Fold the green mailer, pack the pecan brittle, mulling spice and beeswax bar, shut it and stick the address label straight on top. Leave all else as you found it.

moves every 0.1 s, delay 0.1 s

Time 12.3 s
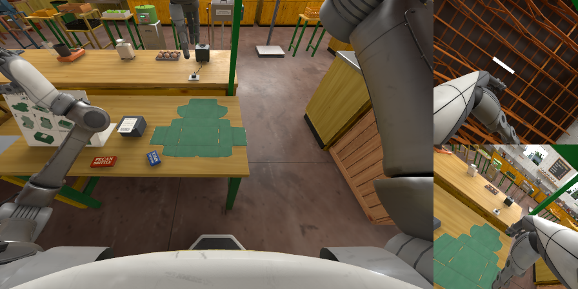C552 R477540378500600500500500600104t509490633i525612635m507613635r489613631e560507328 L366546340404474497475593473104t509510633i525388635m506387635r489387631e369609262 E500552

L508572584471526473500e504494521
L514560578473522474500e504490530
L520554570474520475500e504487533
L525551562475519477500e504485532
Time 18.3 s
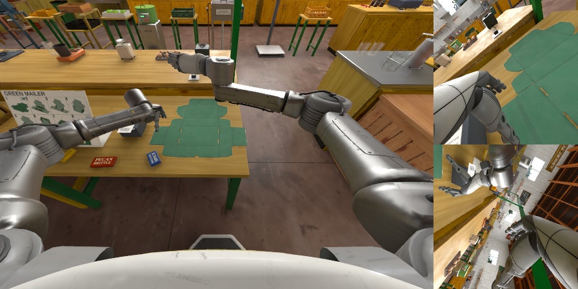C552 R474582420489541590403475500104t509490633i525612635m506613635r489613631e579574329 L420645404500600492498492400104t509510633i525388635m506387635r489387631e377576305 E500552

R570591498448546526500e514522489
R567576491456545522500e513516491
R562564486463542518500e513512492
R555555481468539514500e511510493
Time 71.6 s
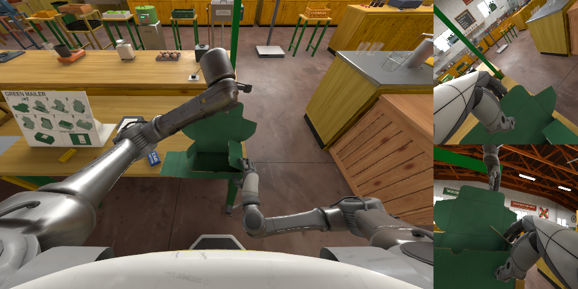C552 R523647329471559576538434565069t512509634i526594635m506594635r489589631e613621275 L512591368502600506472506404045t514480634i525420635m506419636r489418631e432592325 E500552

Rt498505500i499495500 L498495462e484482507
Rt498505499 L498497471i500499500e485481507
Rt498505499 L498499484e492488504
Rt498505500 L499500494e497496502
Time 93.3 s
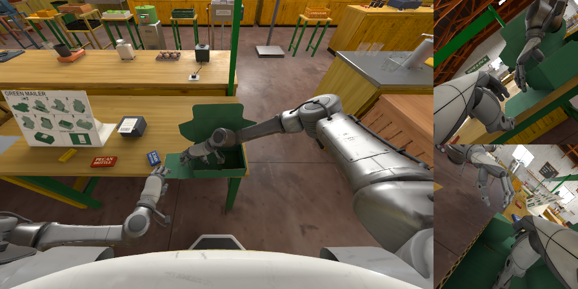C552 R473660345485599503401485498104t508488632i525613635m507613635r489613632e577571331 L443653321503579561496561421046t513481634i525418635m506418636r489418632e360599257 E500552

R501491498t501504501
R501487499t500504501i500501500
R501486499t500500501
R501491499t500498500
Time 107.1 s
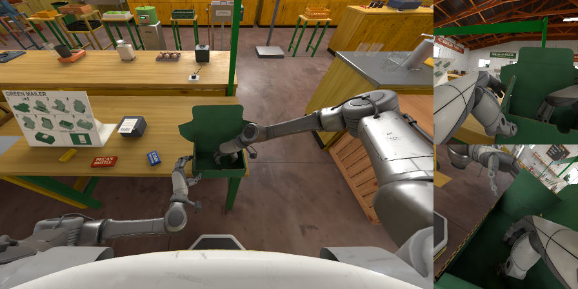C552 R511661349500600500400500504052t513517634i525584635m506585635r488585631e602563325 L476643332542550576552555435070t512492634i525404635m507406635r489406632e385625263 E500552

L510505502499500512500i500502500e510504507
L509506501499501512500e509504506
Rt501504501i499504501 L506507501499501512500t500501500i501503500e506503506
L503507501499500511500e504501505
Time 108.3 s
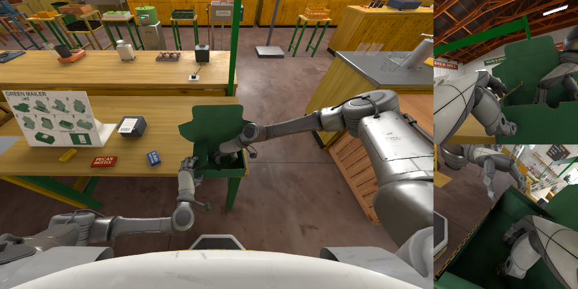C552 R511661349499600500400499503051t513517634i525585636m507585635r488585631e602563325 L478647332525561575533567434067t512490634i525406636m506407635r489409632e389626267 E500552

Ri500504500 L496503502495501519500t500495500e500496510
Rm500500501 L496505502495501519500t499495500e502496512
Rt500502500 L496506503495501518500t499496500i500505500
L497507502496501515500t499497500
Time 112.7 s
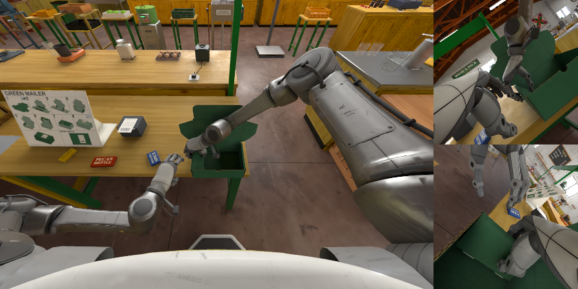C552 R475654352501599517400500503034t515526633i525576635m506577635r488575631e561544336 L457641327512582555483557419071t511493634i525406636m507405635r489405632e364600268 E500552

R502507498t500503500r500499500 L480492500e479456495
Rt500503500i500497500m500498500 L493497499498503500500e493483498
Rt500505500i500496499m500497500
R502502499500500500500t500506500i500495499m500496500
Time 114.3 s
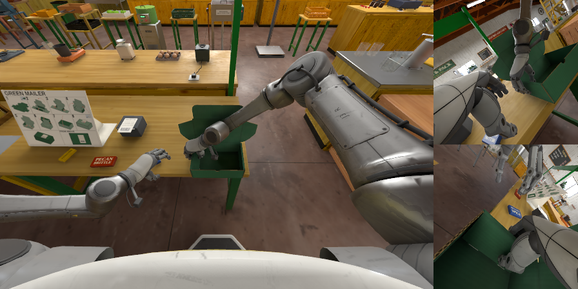C552 R473656352501599517400500503019t516534633i525568635m506569635r488570631e559546336 L442637327518589541464545418071t511493634i525406636m507405635r489405632e349565261 E500552

R501499499t501523492
Rt501523492i498487496m500492497r500498499
Rt501523492r500497499
Rt501523492
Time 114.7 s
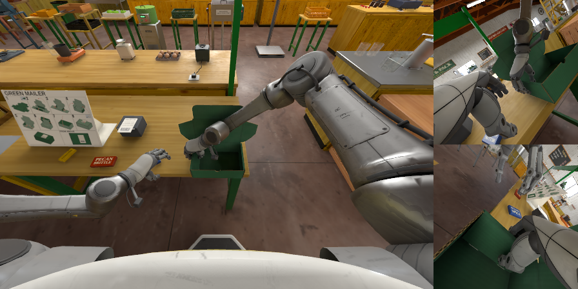C552 R473656352501599517400500503018t516534633i524568635m507569635r488570631e559546336 L442637327518589541464545418071t511493634i525406636m507405635r489405632e349565261 E500552

Rt501523492
Rt500523492
Rt500523492
Rt500523492
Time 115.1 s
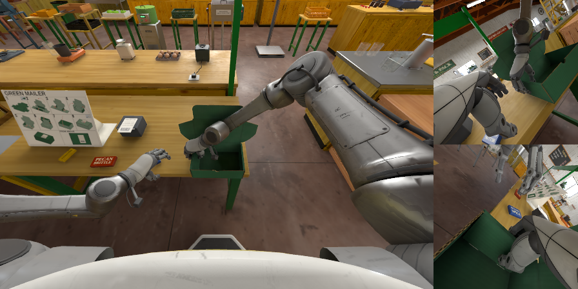C552 R473656352501599517400500503018t516534633i524568635m507569635r488570631e559546336 L442637327518589541464545418071t511493634i525406636m507405635r489405632e349565261 E500552

Rt500523492
Rt500522492
Rt500522492
Rt500521492
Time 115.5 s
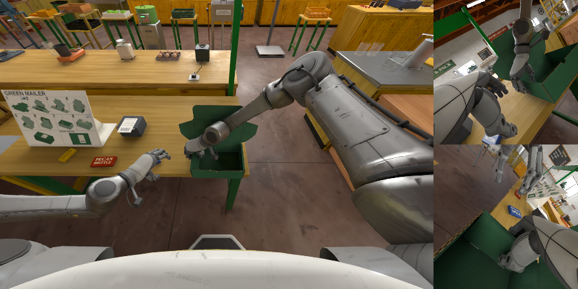C552 R473656352501599517400500503016t516536633i524568635m507568635r488569631e559546336 L442637327518589541464545418071t511493634i525406636m507405635r489405632e349565261 E500552

Rt499521492i499487496
R501498499t499521492
Rt499521492i499486495m500491497
Rt499521492
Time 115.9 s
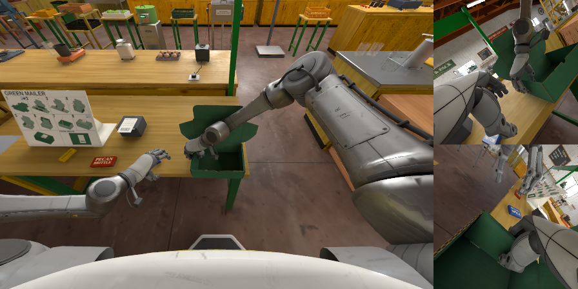C552 R473655352501599517400500503013t516537633i525566635m507567635r488568631e560546336 L442637327518589541464545418071t511493634i525406636m507405635r489405632e349565261 E500552

Rt499521492
Rt499520492i498488496r500498500
Rt498519492i498488496
Rt498518493
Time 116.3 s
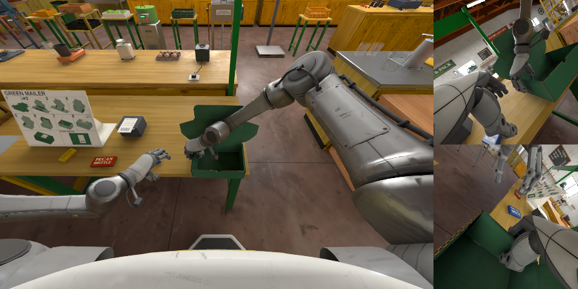C552 R473655352501599517400500503008t517540632i525564634m507565634r488566630e560546336 L442637327518589541464545418071t511493634i525406636m507405635r489405632e349565261 E500552

R501499498t498518493r500499500
Rt498518493r500498500
Rt498519493m499493498
Rt498519493
Rt497519492i498488496r500498499
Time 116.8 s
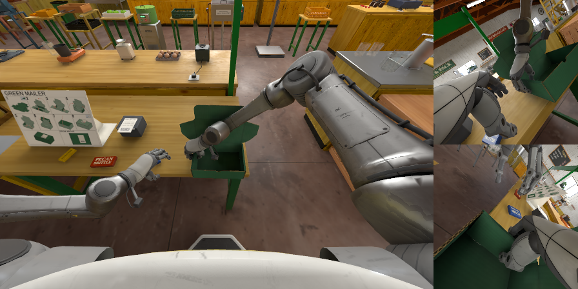C552 R473655352501598517400500503008t517540632i525564634m506564635r488565631e559546336 L442637327518589541464545418071t511493634i525406636m507405635r489405632e349565261 E500552

Rt497520492m500493497
R500500498t497520492
R500504498t497520492
R501507499t497520492m499493497
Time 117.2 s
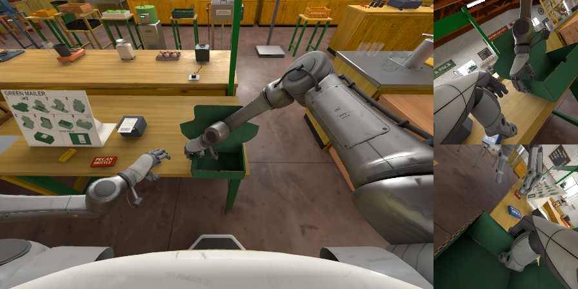C552 R473656352500598517400500503007t517540632i524563634m507564635r488565630e559547336 L442637327518589541464545418071t511493634i525406636m507405635r489405632e349565261 E500552

R502508499t497522491i499488496m499493497
R502510499t497525489i498486495m499492497
Rt503528487i498483493m500491496r500498500
Rt503529487i497482493
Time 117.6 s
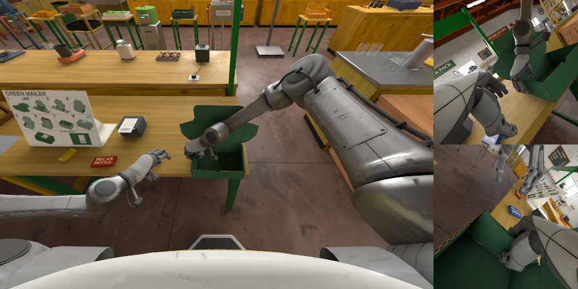C552 R472657353500598518400499503004t517542631i525562634m506563634r488564630e559548337 L442637328518589542464545418071t511493634i525406636m507405635r489405632e349566262 E500552

Rt503527488m500491497
Rt503527487r500498500
R503508499t503528487
R503512499t503528487r500498499
R503514499t503528487r500497499
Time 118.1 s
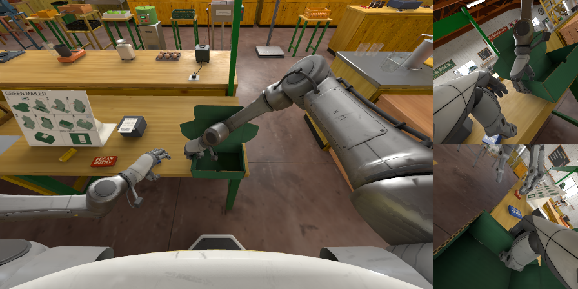C552 R472657353500598518400499503003t517541632i523561634m507561634r488562630e559548337 L442637328518589542464545418071t511493634i525406636m507405635r489405632e349566262 E500552

R503514499t503528486
Rt503528487r500498500
Rt503528487
Rt503528487
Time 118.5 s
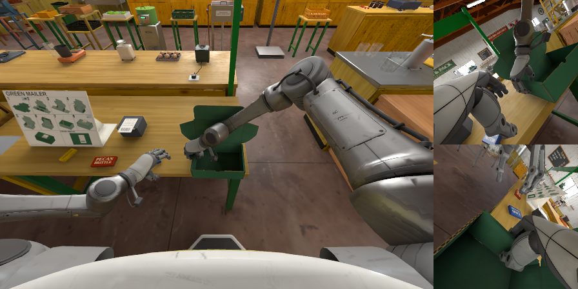C552 R472657353500598518400499503003t517541632i523560634m507561633r488562630e559549337 L442637328518589542464545418071t511493634i525406636m507405635r489405632e349566263 E500552

R504513499t503528487r501498499
R504508499t503528487
R503504500t503528487
R500503505t503528487
R497502511t503528487
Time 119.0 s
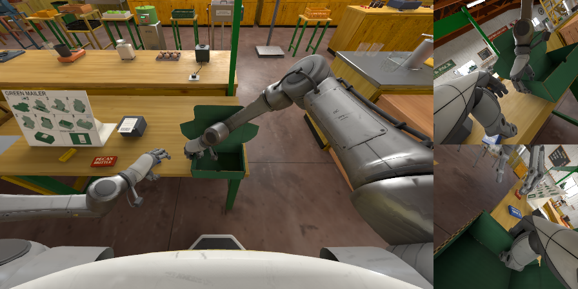C552 R472656353500598517400500503003t517541632i523560634m507561634r489562630e560548336 L442637328518589541464545418071t511493634i525406636m507405635r489405632e349565262 E500552

R494501514500499500500t503528486
R493501515t503528486
R492501517t503529486
R491500517t503528487i499484493r500499500e497521498
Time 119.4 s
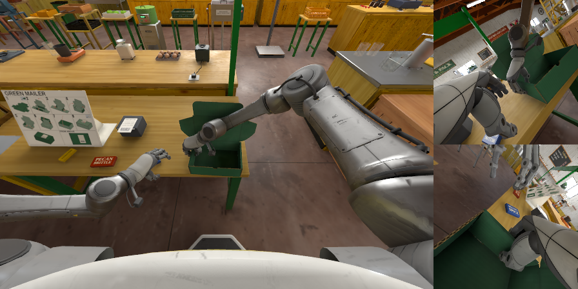C552 R469656359500599517400500502003t517541632i523561634m507561634r489561630e560555336 L442637328518589541464545418071t511493634i525406636m507405635r489405632e349565262 E500552

R491500517501499500500t503529487e498521497
R493500515t503529486e495519498
R496500509t502525489i498486494m499495497e497512498
Rt503527487i498485493m499494497r500498500
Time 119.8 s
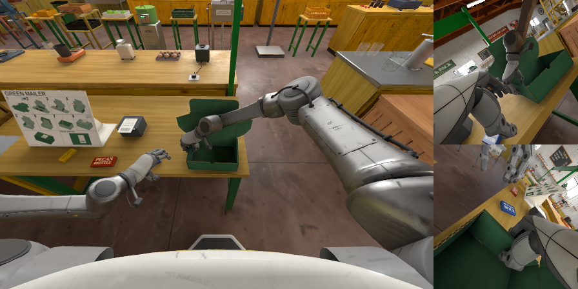C552 R466656365500599517400500501003t517541632i524561634m507561634r489561630e560560335 L442637327518589541464545418071t511493634i525406636m507405635r489405632e349565262 E500552

Rt503529486i498484493m500493497
Rt503530486i498482493m500491497
Rt502522491i499487495m500494498
Rt501506498i500496499m499498499r500499500
Rt500500499i501500500m499501500r500501500
Rt500500499i500501500
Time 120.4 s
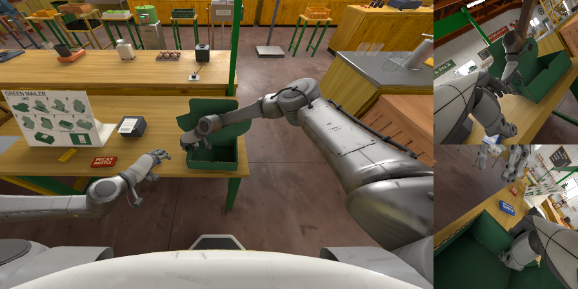C552 R466657365500598517400500501006t517539633i524561635m506561634r489561631e560561335 L442637327518589541464545418071t511493634i525406636m507405635r489405632e349566262 E500552

Rt500500499i500501500m500501500r500502500
Ri500501500m500502500r500502500
Rt500498500i500504499m500504499r500504500
Rt499492501i500509500m501508500r500509500
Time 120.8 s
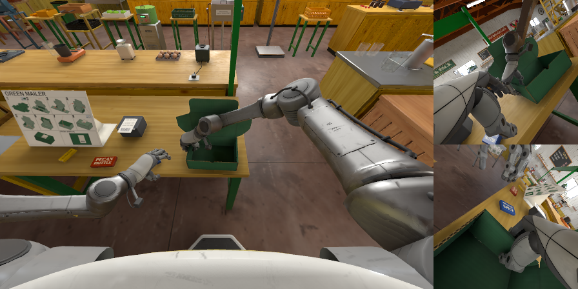C552 R466657365500598517400500501010t517538632i524564634m505564634r489564631e560561335 L442637327518589541464545418071t511493634i525406636m507405635r489405632e349566261 E500552

Rt498486502i500513501m501511501r500511500
Rt498490501i501509501r500509500
Rt499495501m500505501
hold
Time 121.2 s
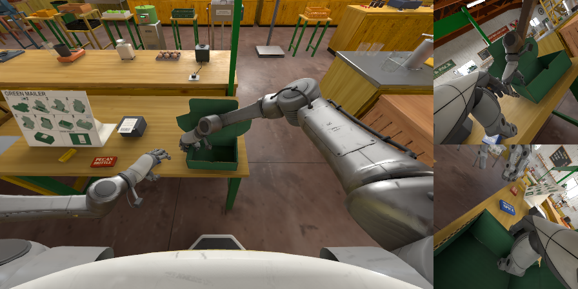C552 R466657365500598517400500501033t515526634i525576635m506575635r489576631e560561335 L442637327518589541464545418071t511493634i525406636m507405635r489405632e349566261 E500552

hold
hold
R501486499
R501473499
R500466499
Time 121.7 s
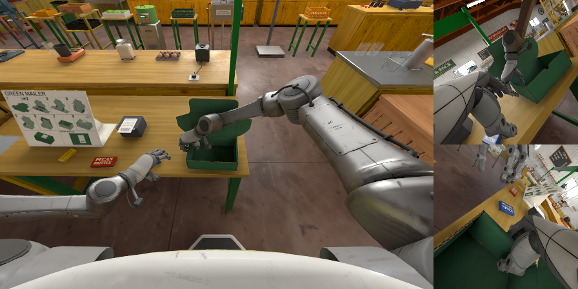C552 R466652365500598518400500501034t514526634i525576635m506575635r489576631e560556335 L442637327518589541464545418071t511493634i525406636m507405635r489405632e349566261 E500552

R501467498
R501467499
R501469499
R501480499
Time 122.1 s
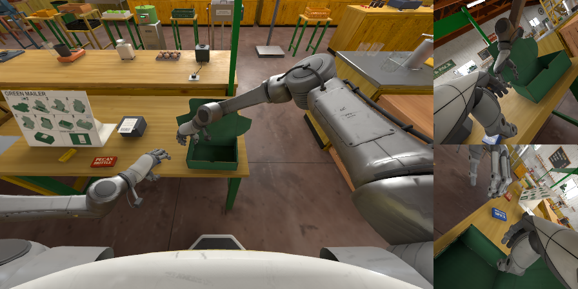C552 R466639365500598518400500501034t514526634i525576635m506575635r489576631e561545336 L442637327518589541464545418071t511493634i525406636m507405635r489405632e349566261 E500552

hold
hold
hold
hold
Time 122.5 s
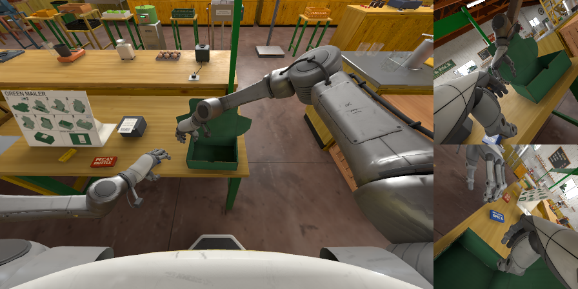C552 R466637365500598518400500501034t514526634i525576635m506575635r489576631e561544336 L442637327518589541464545418071t511493634i525406636m507405635r489405632e349566261 E500552

R503497482500502501500 L494505506497494499500t500502500i500498500m500498500r500498500
R507495468501505502500 L486511514493487498500t499505500i500494500m500494500r500495500
R515494468501509505500 L481512518491483498500t499508500i500491500m500491500r500492500
R523494479500513508500 L479510520492482498500t498510500i500490500m500490500r500490500e504503512
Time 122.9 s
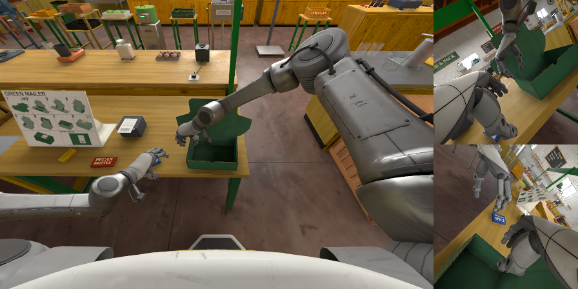C552 R468636356498598519400496508034t514526634i525576635m506576635r489576631e559530335 L437641332515592536478539411082t511498634i525399636m507399635r489399632e350567263 E500552

R529495493499515509500 L481507520492482498500t498510500i500493500m500490500r500490499e504500514
R531496503499516509500e515487497 L483504520492483498500i500494500m500494500
R531498506500516509500e527500499 L485501518491483498500r500497500
R531498506500516509500e536511500 L487499516492482499500
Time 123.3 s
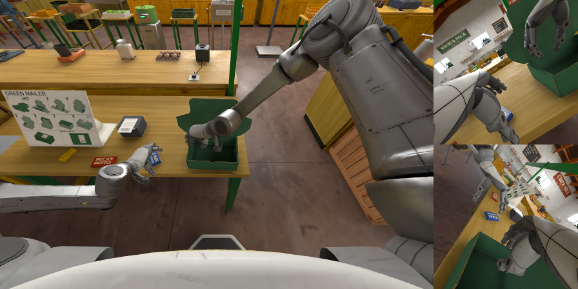C552 R478634356490598519405485527034t514526634i525576635m506576635r489576631e561522333 L430643339511595529499529404101t509508634i525390636m507390635r489390631e351567267 E500552

R533498504499516509500e544514498 L489497513492482499500
R534498500498516508500e546517496 L491495512492483498500
R536500495497516507500e549520493 L492494511492483498500
R538499492497517507500e551521490 L493493511492483498500
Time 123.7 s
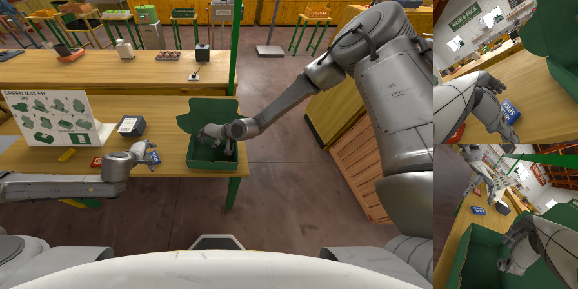C552 R491633357483596520416475549034t514526634i525576635m506576635r489576631e577526332 L424642345509598520524517404102t509508634i525390636m507390635r489389632e352566272 E500552

R541501487496517506500e554524486 L494496511491483498500
R543501482496517505500e555527481 L493499512491483499500
R545502479495517503500e555528476 L492509513493485499500
R545502479495517502500e550523474 L493516512495489499500
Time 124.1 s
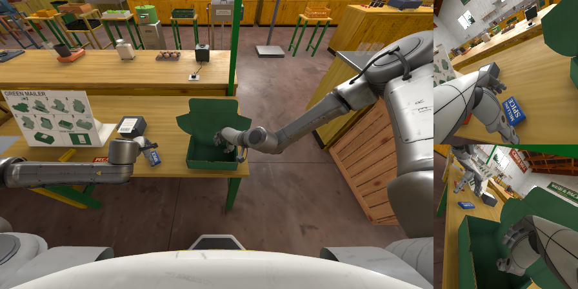C552 R508634351480596519433472569034t514526634i525576635m506576635r489576631e599534326 L421642349508599509547504412102t509508634i525390636m507390635r489389632e355565279 E500552

R545500480494517500500e543515473 L495512508498494500500
R545499482494517498500e539508473
R545498485494516496500
R544498486494516494500 L500499498500500500500
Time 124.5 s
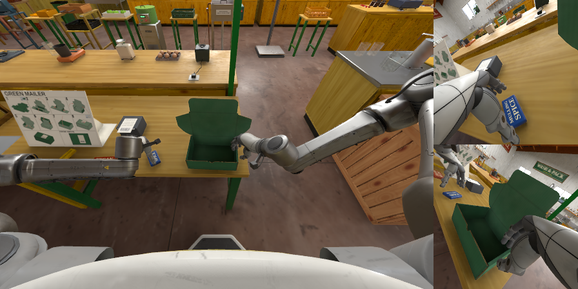C552 R529634343486598514455481587034t514526634i525576635m506576635r489576631e621541312 L419647352508599507553501415102t509508634i525390636m507390635r489389632e357567282 E500552

R542498488494515493500 L500499499
R537498490494514493500e516492484
R524498494496509495500e510498489
hold
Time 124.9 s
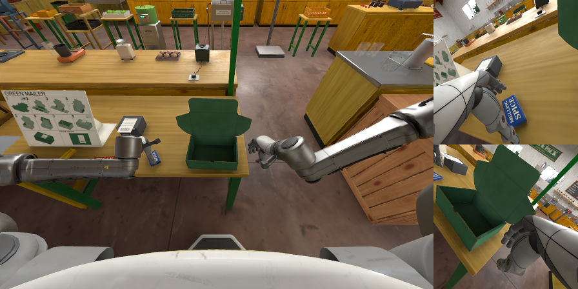C552 R544633339496600508471491595034t514526634i525576635m506576635r489576631e628538305 L419647352508599506553501415102t509508634i525390636m507390635r489389632e357567283 E500552

hold
R499500500
hold
hold
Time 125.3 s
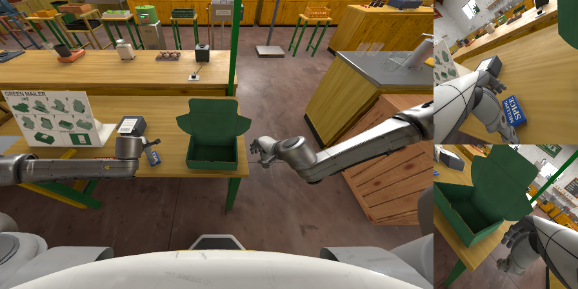C552 R545634339497600508471492595034t514526634i525576635m506576635r489576631e628538305 L419647352508599506553501415102t509508634i525390636m507390635r489389632e357568282 E500552

hold
R499500500
R499500500
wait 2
L497513505
